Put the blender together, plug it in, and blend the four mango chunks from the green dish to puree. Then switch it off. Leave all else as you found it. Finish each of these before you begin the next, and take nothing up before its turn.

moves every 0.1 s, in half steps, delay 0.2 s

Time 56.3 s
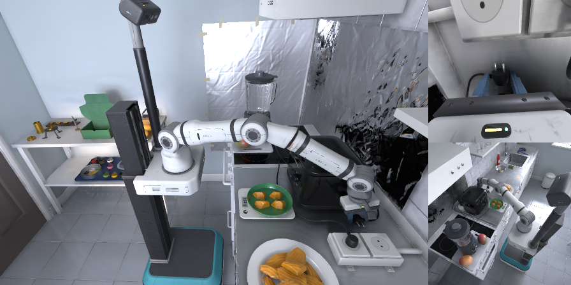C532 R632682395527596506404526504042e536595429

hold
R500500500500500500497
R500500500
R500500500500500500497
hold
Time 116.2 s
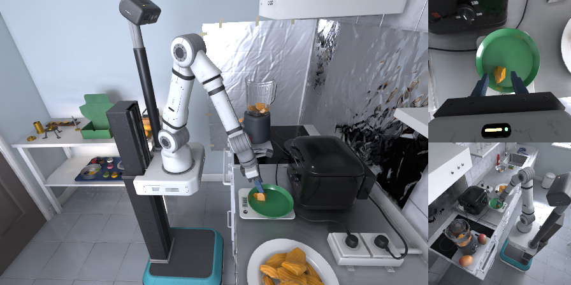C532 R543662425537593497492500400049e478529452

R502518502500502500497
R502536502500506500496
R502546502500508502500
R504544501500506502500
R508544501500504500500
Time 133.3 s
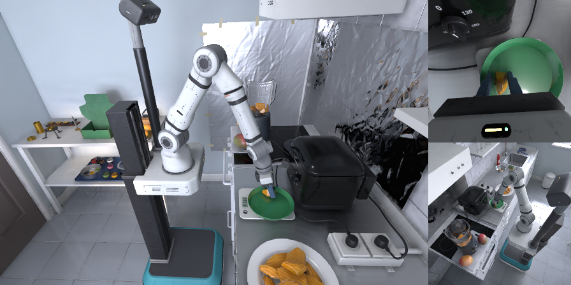C532 R557674427531595495484500401034e496537449

hold
hold
hold
hold
R500480500
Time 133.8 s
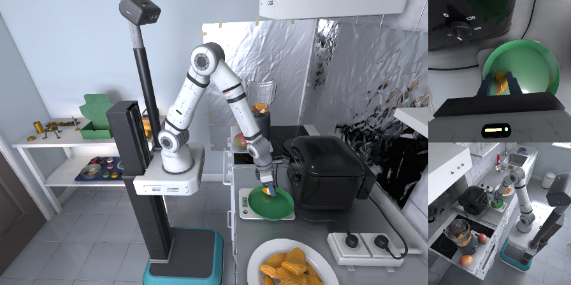C532 R557672427531595495484500401033e495536450

R500456502
R499432508497498494500
R501416516496496488500
R504404534495492485500
R506396550495488483500
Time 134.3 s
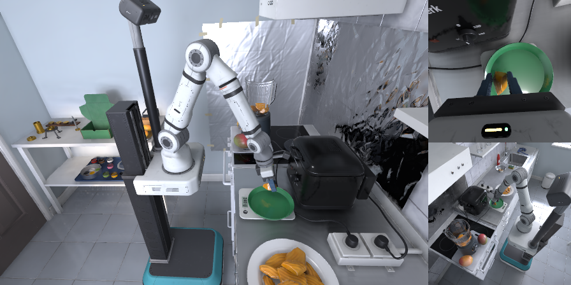C532 R557664428532595495484500401033e488532453

R507398564497484482500
R508402574497482482500
R509408580497478484500
R508412584499476484500
R507416588502476486500
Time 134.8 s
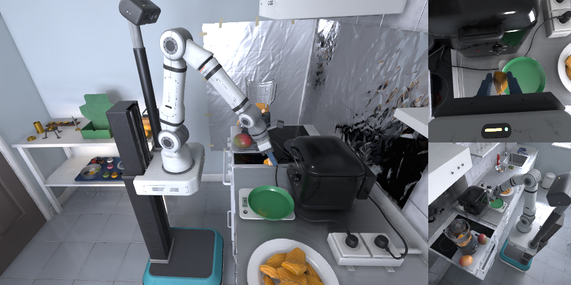C532 R558638441546588495495497400033e465524465

R507418592502476488500
R508422596502474488500
R508424598502472488500
R507426600502472489500
R505428603503472491500
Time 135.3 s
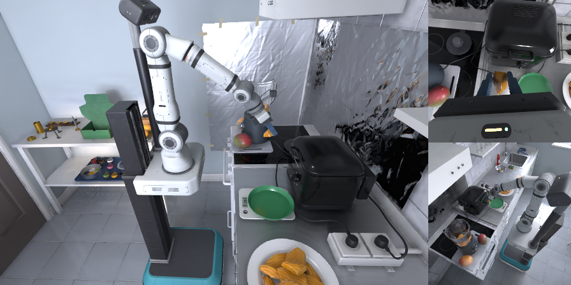C532 R560617464557582506516496401033e446523471

R505432605503472491500
R505434605503470493500
R506436607505470493500
R506438608505470495500
R506442608503470495500
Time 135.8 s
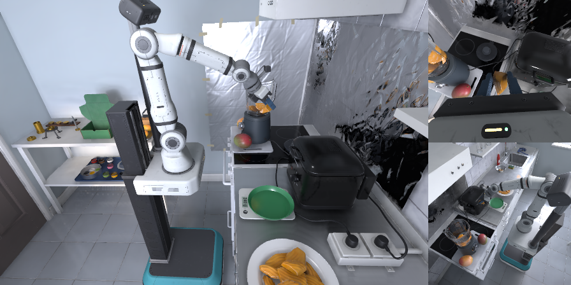C532 R562598490560577522540495408033e438523469

R506444610504470497500
R505446613504472497500
R505448613504472497500
R505454615502472498500
R505458615502474500500
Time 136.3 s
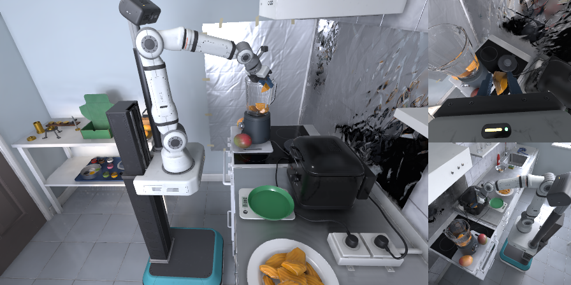C532 R563583518555574539562495422033e442523468

R506464619502474500500
R504470619502474500500
R504482621502476500500
R504496619500478502500
R504528609497480507500
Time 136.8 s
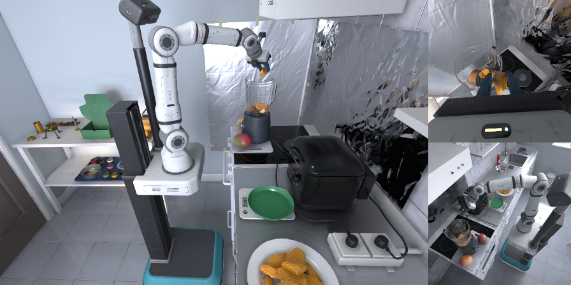C532 R564572548545573551578495438033e455523474

R503558593494482511500
R503582556494488511500
R502590524495496509500
R499578504
R498560498498500502517
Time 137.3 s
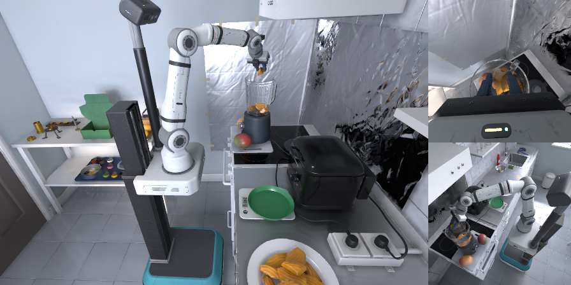C532 R564582573531578555588498452033e470526486

R500534498
hold
hold
hold
hold
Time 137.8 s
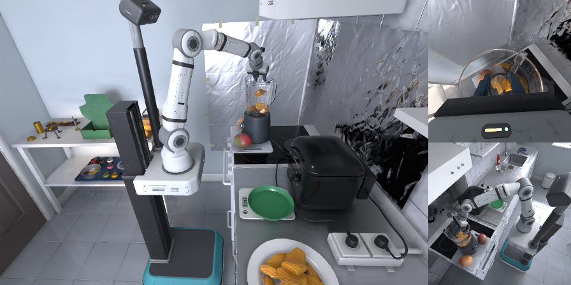C532 R564595574529579554588500452046e473527488

R500500500
hold
hold
R500466500
R495434497502500500503
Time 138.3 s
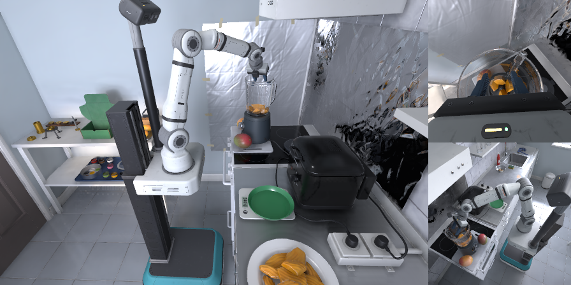C532 R564595574529579554588500452050e473527488

R468422479506502497500
R440432459509504494506
R421450438511506494500
R416472423513510496504
R428504411514516498500
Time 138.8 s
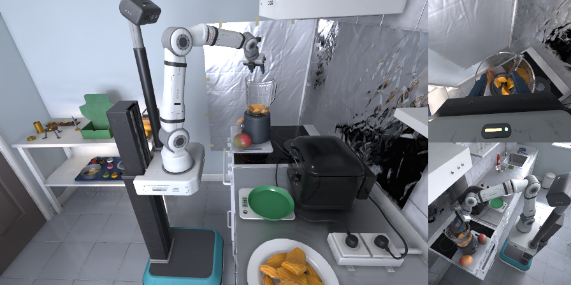C532 R556580568533575557587500450056e464524481

R443530404512522500506
R468560406509528503500
R491580412505530505505
R513596421504532510500
R527602431502534510500
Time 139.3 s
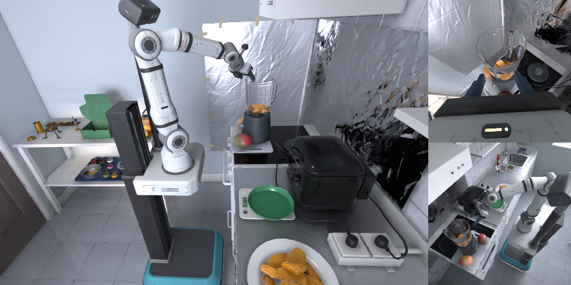C532 R541586545544569557576505435070e439523464

R541606440500534510500
R550606449498534511500
R559606455496532511500
R565606463495532509500
R572604472495530507500
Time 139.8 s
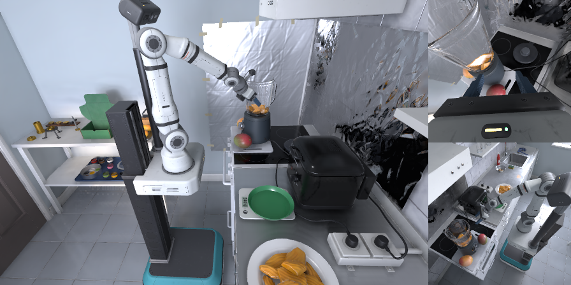C532 R550613528553573543552512416071e444523468

R578600479493528505500
R583594486490526502500
R586588496492524499500
R592582505491522497500
R597578512493520493500
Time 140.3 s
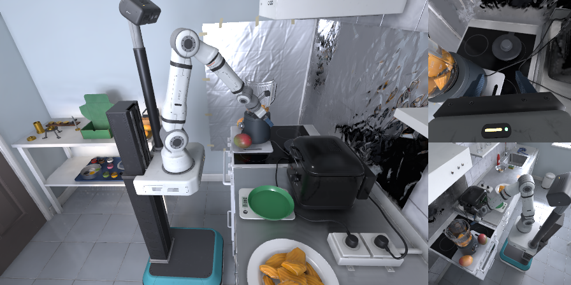C532 R570639522558578524529508405071e472526480

R601570520492518491500
R604560529494516489500
R603550535496512487500
R600544538500510486500
R582538531500506490500
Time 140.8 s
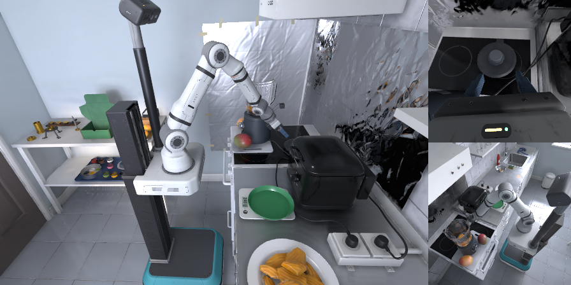C532 R596658526566575509512501401071e501540494

R558532521
R530516511
R511504506
hold
hold
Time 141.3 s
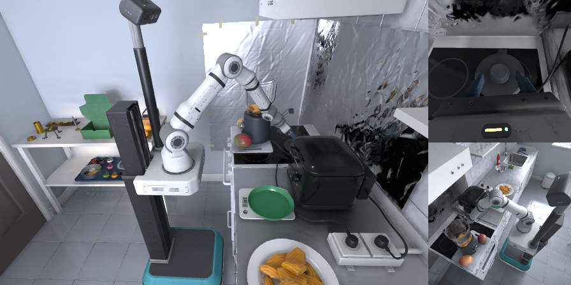C532 R611667531570571506509500400071e515554501

hold
hold
R498496500
hold
hold
hold
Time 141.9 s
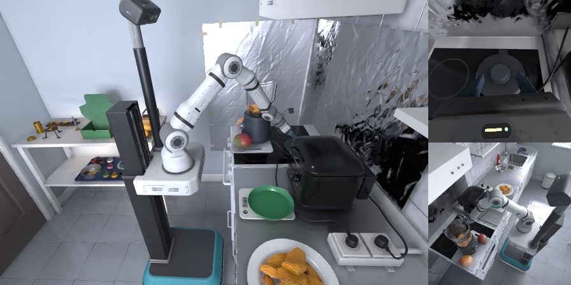C532 R611666531570571506509500400071e515554501

R515530504
R532558507500502500491
R542564507500502500500
R539546506
R520522501
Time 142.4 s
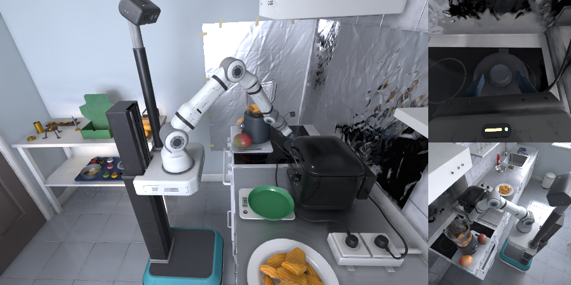C532 R615674532570571506508500400071e519558503

hold
R500498500
R500498500500500500460
R500500500500500500460
R500500500500500500460
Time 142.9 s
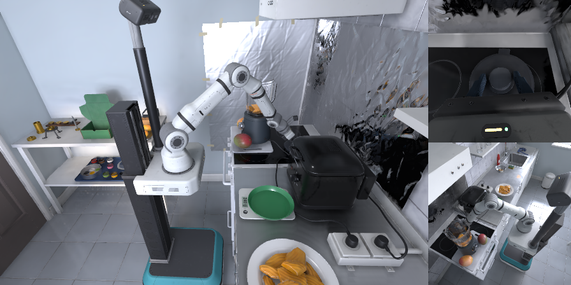C532 R619679533570571506508500400057e524565504

R500500500500500500490
R500500500500500500490
R500500500500500500490
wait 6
R500502500
hold
hold
R500466500
R498428498
R485394492502498498500
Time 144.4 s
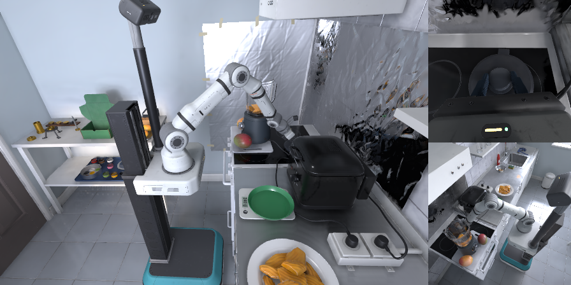C532 R619678533570571506508500400049e524565504

R469386485506496497500
R460382480508494497500
R456382479507492495500
R452382482507490493500
R451382484507488493500
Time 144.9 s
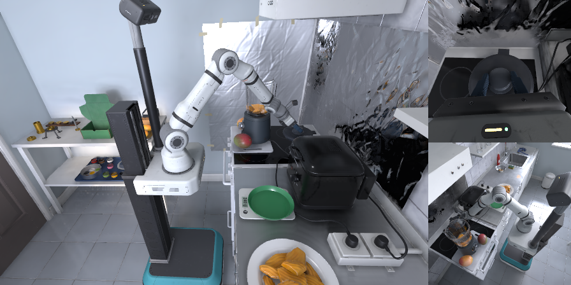C532 R613651530572569511512504401049e511548497

R449382486507486493500
R447384487509486492500
R447384489509486492500
R446384493507486491500
R444384495506484489500
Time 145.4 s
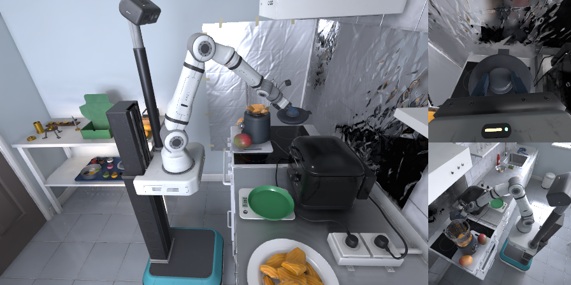C532 R600620526574563524523510403049e487531485

R442384496504482489500
R441386498504482489500
R437386500502482488500
R436386505502482488500
R434388507502482488500
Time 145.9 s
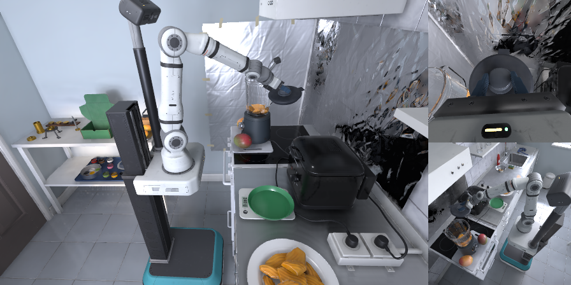C532 R585590525575554538539511409049e461523475

R433390511500480486500
R430392516497478484500
R427394523498478486500
R424398529498476486500
R422404542496474487500
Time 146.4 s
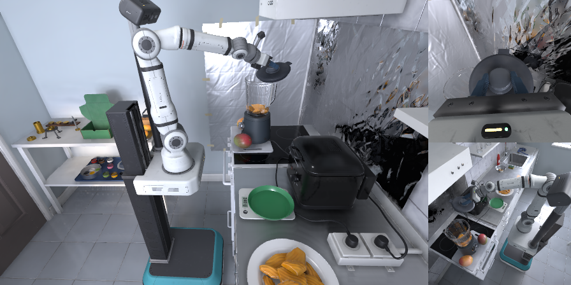C532 R567561528573545551556505417049e439523467

R420416554494472489500
R428442577493468493500
R441474597490464500500
R477524605486468511500
R511564600481474517500
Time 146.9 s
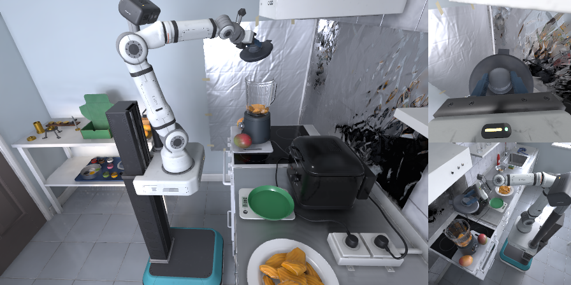C532 R547540542562542566575495434049e428525460

R537590587477480520500
R551598573477486520500
R558598557481492519500
R558592545483494517500
R546578531488496512500
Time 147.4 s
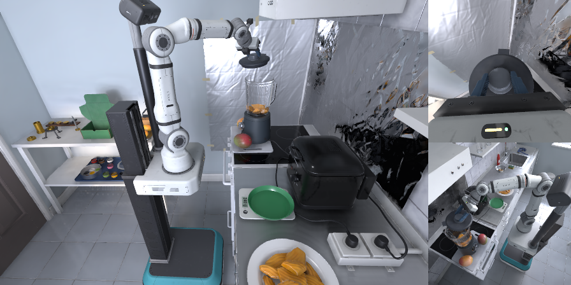C532 R553559564540563566587497450049e449522470

R529562517493498507500
R511532506
R502510500
hold
hold
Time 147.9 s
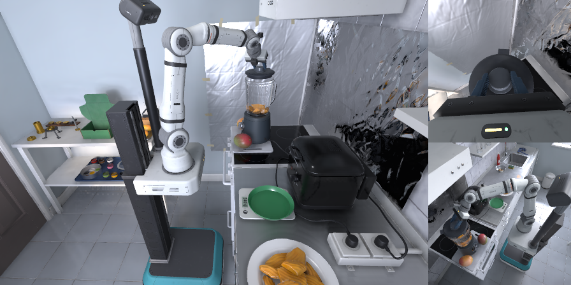C532 R562575570533571562588501452049e465524481

R500508498
R499516496500500498500
R499524496
R498526498
R498528500
R500528500
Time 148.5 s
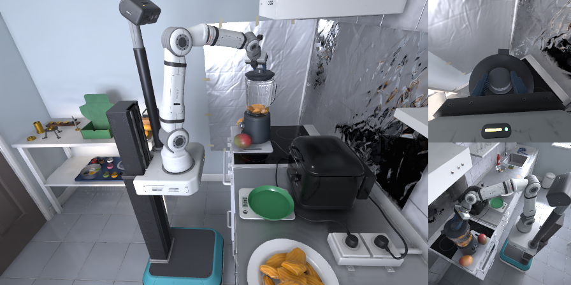C532 R561578570534571562588500452049e465524481

R500528500
R500536500
R500538500
hold
hold
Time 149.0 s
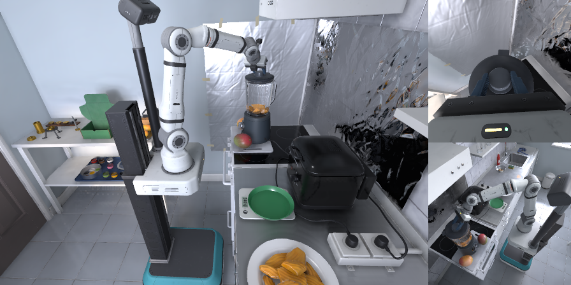C532 R561581570535568564588500452049e465524481

R500524500
R500512500
R500504500
R498496498496500503500
hold
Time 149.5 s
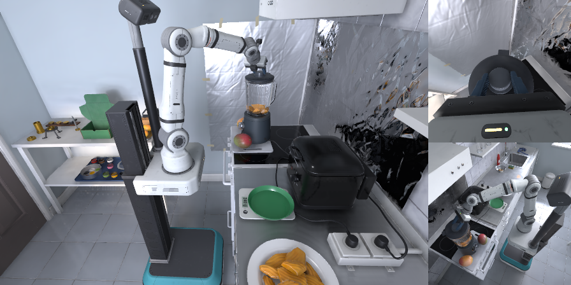C532 R561582570535569564588500452049e465524481

R498494498
hold
hold
R498494498500500500519
hold
hold
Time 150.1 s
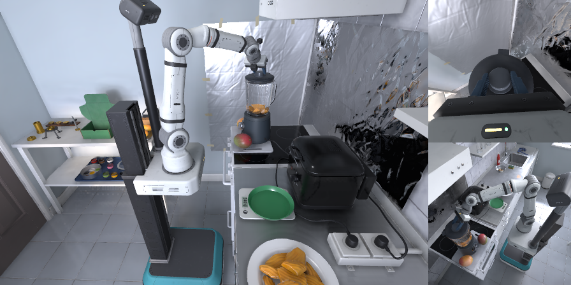C532 R561582570534570562588500452049e465524481

hold
hold
hold
R500502500
hold
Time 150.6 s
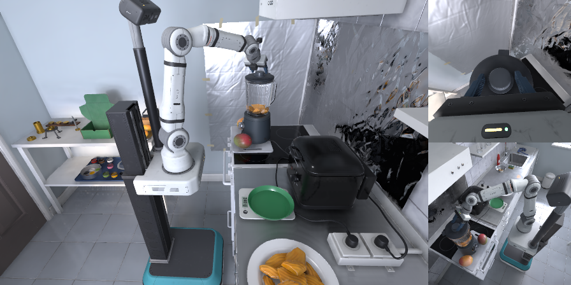C532 R561581570534570562588500452068e465524481

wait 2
R489474482
R477444461502502500497
R464418443509508494500
R453418437519518491490
R432458447525524494500
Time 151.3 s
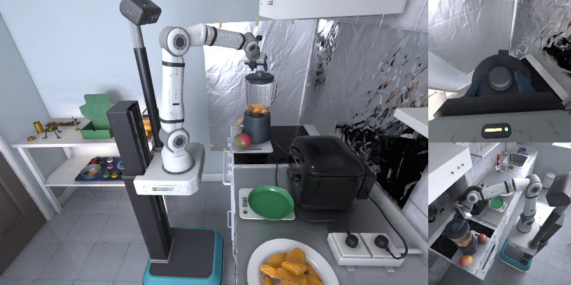C532 R559576566535570563587500452067e461523478

R412508462530526499492
R414556484529528505500
R427582500528530511491
R441596512525530514500
R448596517522528512494
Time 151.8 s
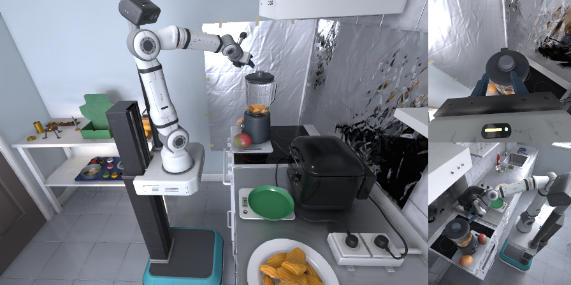C532 R541570555551554567576510435049e437524461

R452592518518528509500
R458592517513528508500
R464594516507530507500
R466594516503530506500
R468594517498530500500
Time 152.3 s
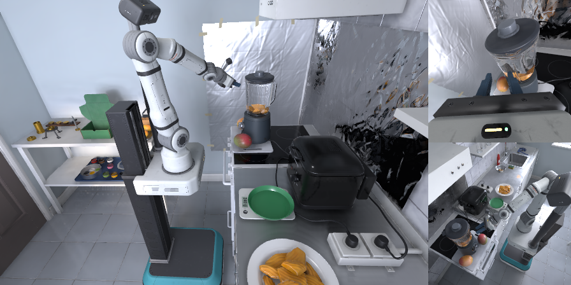C532 R527595559563547562554530421034e439524457

R470594517495530497500
R473596519490530491500
R473596519485528484500
R473600521482528477500
R475604522479530471500
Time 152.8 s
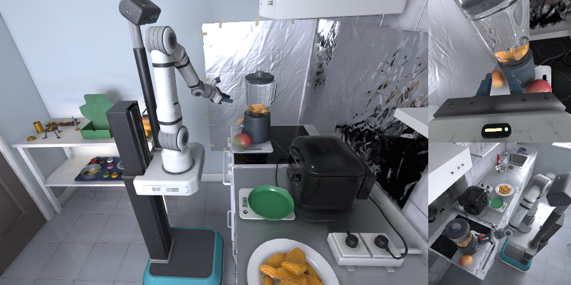C532 R519619563578547541531527409034e452523479

R482604523480528467500
R488602522480526465500
R503602520484526466500
R519598519488526467500
R540572511496522476500
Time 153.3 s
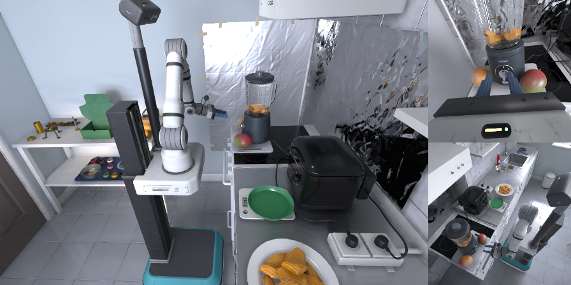C532 R513646568595528512511505401034e455542529

R555536501500514488500
R544508495
hold
hold
hold
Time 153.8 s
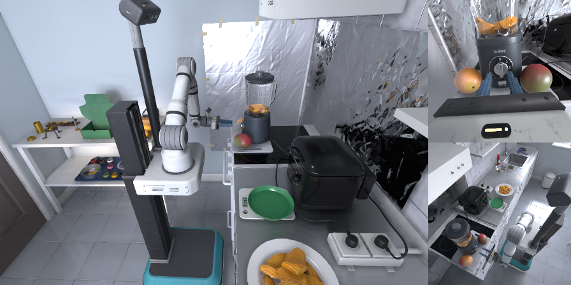C532 R523661570599511495495500400034e461564551

R527508493500496500500
R553514489500494498490
R561514492500494500500
R548508498500496500466
R526502500
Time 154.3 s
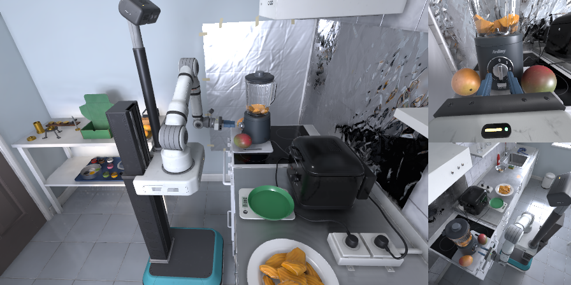C532 R528662569599510498498500400034e466565550

hold
hold
R500500500508500501500
R500500500544502499500
R500500500585506498500
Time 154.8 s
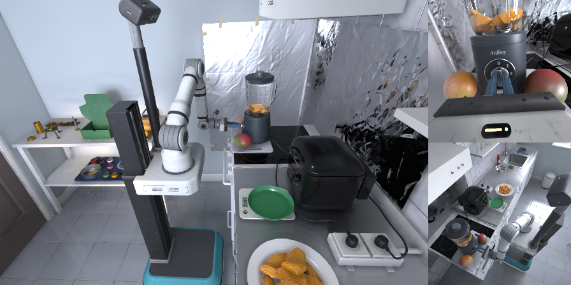C532 R535664569599511499499500400011e471566550

R500500502605506498500
R500500502609506500500
R500498502609504500500
R500498502609504500500
R501498504609504498500
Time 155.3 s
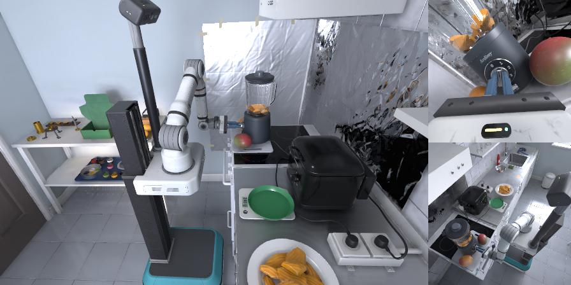C532 R535664568600509498493564424010e471567550

R501498504603504497500
R501498504567500499500
R501496504526496500500
hold
hold
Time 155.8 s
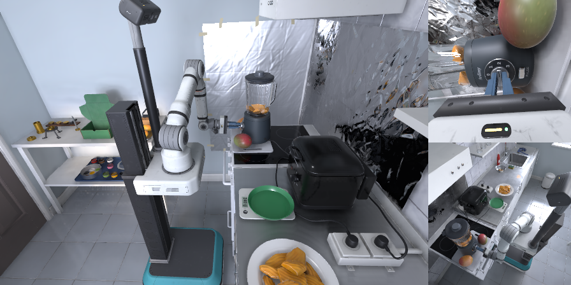C532 R534664568600509498491600500010e471567551

hold
hold
hold
hold
hold
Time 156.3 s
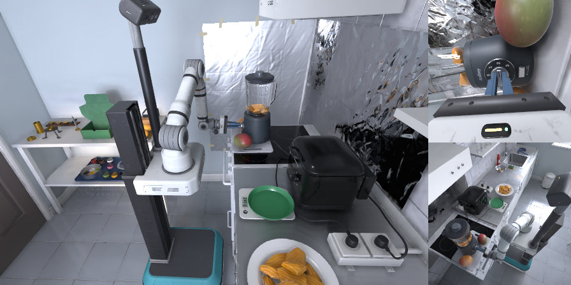C532 R534664568599510498490599502010e471567550

hold
hold
hold
hold
hold
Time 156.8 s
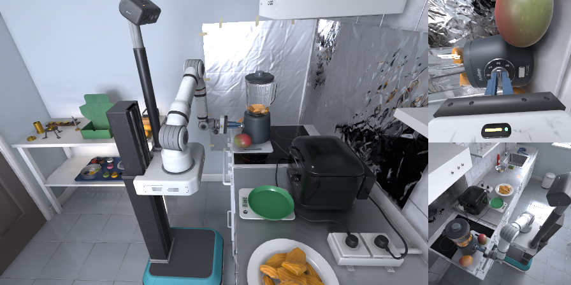C532 R534664568599510499490599502010e471567550

hold
hold
hold
hold
hold
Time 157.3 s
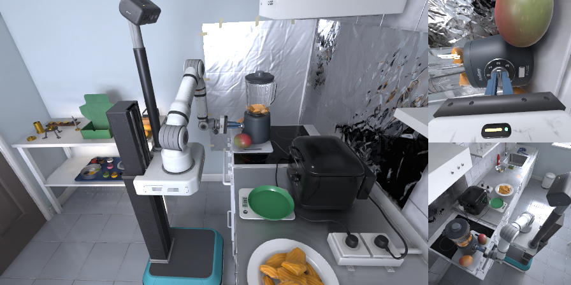C532 R534664568599510499490599502010e471567550

hold
hold
hold
hold
hold
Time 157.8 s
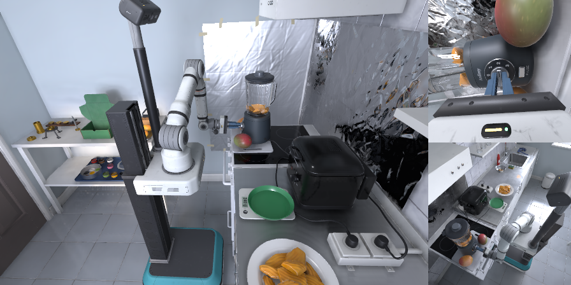C532 R534664568599510499490599502010e471567550

hold
hold
hold
hold
hold
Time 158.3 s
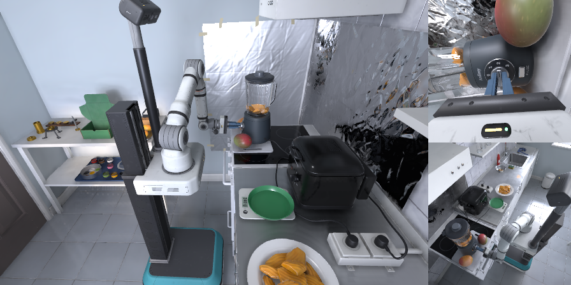C532 R534664568599510499490599502010e471567550

hold
hold
hold
hold
hold
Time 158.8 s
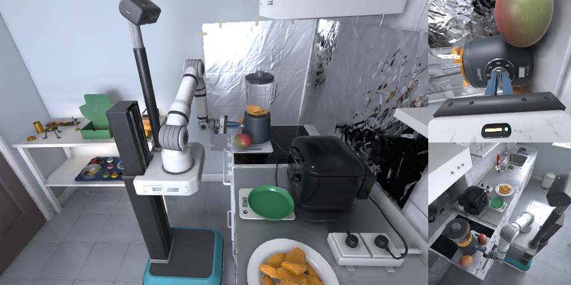C532 R534664568599510499490599502010e471567550

hold
hold
hold
hold
hold
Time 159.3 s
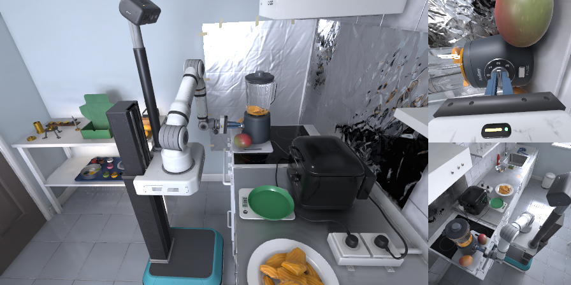C532 R534664568599510499490599502010e471567550

hold
hold
hold
hold
hold
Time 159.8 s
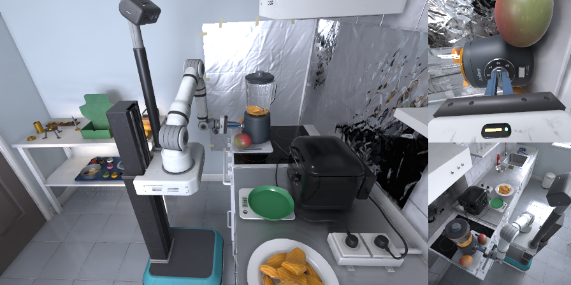C532 R534664568599510499490599502010e471566550

hold
hold
hold
hold
hold
